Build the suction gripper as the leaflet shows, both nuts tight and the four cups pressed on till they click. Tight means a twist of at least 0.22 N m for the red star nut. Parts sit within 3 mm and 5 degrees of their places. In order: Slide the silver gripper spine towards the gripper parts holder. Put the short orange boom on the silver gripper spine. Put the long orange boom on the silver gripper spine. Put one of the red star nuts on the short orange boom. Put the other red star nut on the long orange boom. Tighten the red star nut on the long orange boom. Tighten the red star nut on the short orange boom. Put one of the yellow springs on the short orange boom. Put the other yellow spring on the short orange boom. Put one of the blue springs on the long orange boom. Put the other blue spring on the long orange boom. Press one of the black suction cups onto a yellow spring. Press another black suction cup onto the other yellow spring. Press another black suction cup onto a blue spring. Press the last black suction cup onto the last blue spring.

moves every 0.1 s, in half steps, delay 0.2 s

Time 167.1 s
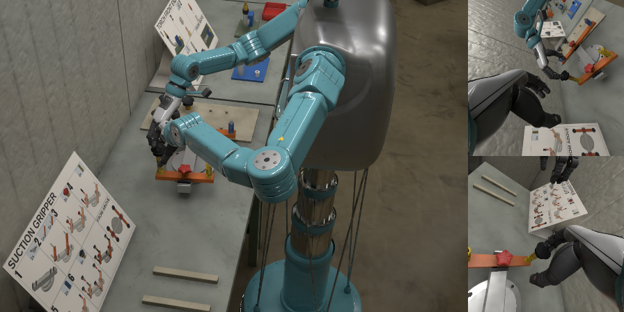C539 R455782625498600499435498424068t515507624i524589625m506591627e520746695 L456761577458591505520515403052t516487625i524420625m506420625e526710498

R512468568491506524500m500496499
R512476590490510528500
R514484601490510528500
R514492604493510528500
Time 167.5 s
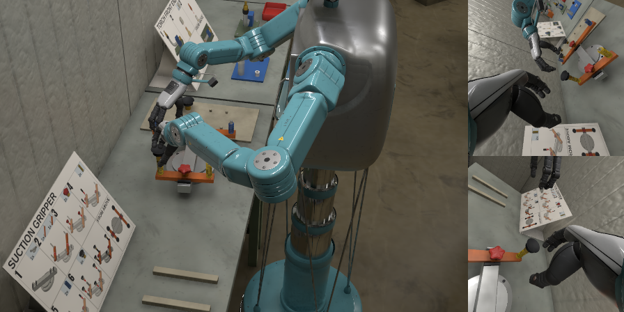C539 R456776640481598493432481429066t515507624i524587625m506588626e528749709 L456761577458591505520515403052t516487625i524420625m506420625e526710498

R514498604497510523500
R514500604501510518500
R511502604504512511500
R511506604505512507500
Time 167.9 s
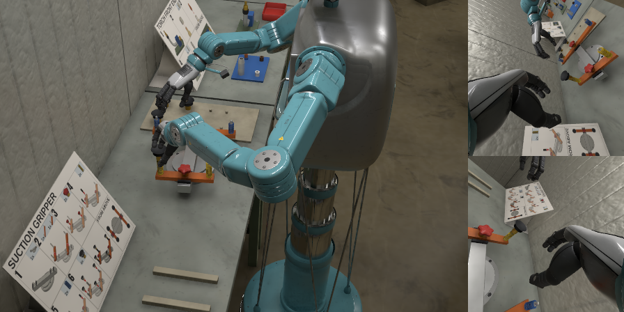C539 R459775662465593493431469434066t515507624i524587625m506587626e544750726 L456761577458591505520515403052t516487625i524420625m506420625e526710498

R510510603506512502500
R510512603506512499500
R510516603506512499500
R511520601506512499500
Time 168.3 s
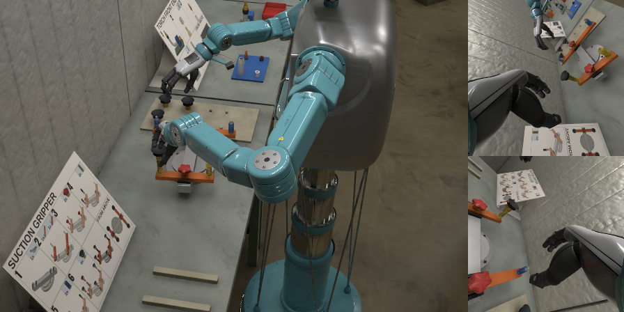C539 R460776682463593499427470439066t515507624i524587625m506587626e554745738 L456761577458591505520515403052t516487625i524420625m506420625e526710498

R509524600507512498500
R508530599505510494500
R506538597503510490500
R506546592501512486500
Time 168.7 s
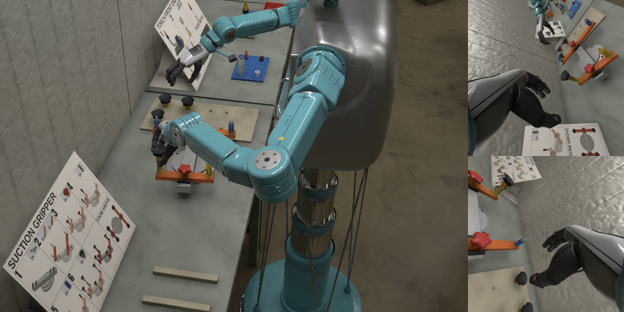C539 R462782706466594506421475444066t515507624i524587625m506587626e562737746 L456761577458591505520515403052t516487625i524420625m506420625e526710498

R505558583498512480500
R504568575494510475500
R501580560491510470500
R497586542489510468500
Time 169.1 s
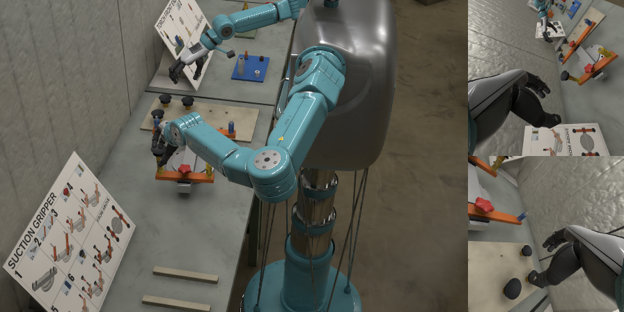C539 R463796724481598506414487451066t515507624i524587625m506587626e561734748 L456761577458591505520515403052t516487625i524420625m506420625e526710498

R497578523490508474500
R498560512492506481500
R499532504496504489500
R500512500
